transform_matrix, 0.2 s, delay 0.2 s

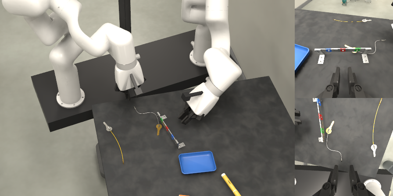R 333 -141 131, 10 7 -99, 1 -100 -7, 26. L 473 29 59, 4 -71 -71, -100 -5 -1, 18. Camera 1507 -576 1560, -60 26 -76, 39 92 0
right matrix: 0.995 0.009 0.104 0.333 0.001 -0.997 0.071 -0.141 0.104 -0.071 -0.992 0.131; gripper: 0.026
left matrix: 0.026 -0.999 0.040 0.473 -0.705 -0.046 -0.708 0.029 0.709 -0.010 -0.706 0.059; gripper: 0.018

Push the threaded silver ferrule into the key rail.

right matrix: 1.000 0.014 0.014 0.333 0.014 -1.000 0.007 -0.121 0.014 -0.007 -1.000 0.063
left matrix: 0.038 -0.998 0.052 0.476 -0.679 -0.064 -0.732 0.025 0.733 -0.007 -0.680 0.051
